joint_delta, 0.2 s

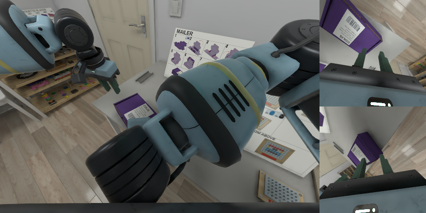R joints 136 2 -93 128 -110 98 30, 369 44 140, 57 5 -82, -82 -8 -57, 40. L joints 139 41 -96 100 97 -85 -142, 557 189 175, 17 -6 -98, 35 94 0, 36. Torso joints 331. Base. Camera 217 0 449, 67 0 -75, 0 -100 0

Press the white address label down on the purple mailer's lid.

R500500499500499500500500 L485495488567478527562500 B500500500
